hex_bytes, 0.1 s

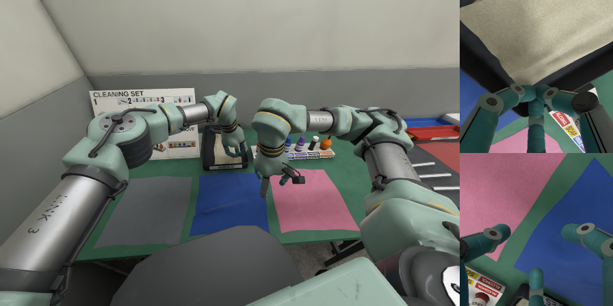R 126 409 290, 14 99 1, -99 14 -7, 64, tips 0 -40 147, 34 20 147, -34 20 147. L 33 448 475, 23 96 14, -9 -12 99, 0, tips 0 7 146, 6 -5 147, -7 -4 147. Base. Head -17 43. Camera 506, 0 69 73, 100 0 0

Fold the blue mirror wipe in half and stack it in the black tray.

8008008008008008008D880080080080080080080080080081B7FA7A580880C81DFFF80083680782C7E980D7D67E680D800800800800800
